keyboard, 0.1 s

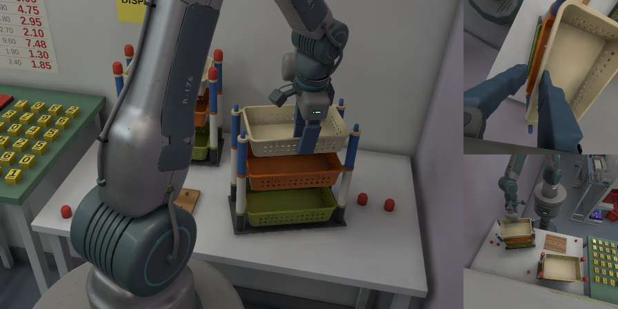R 153 584 861, -2 99 16, -11 -16 98, 24. Base. Camera 849, 1 59 81, 100 -1 0

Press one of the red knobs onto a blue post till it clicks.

> d2 r11 w1 z13
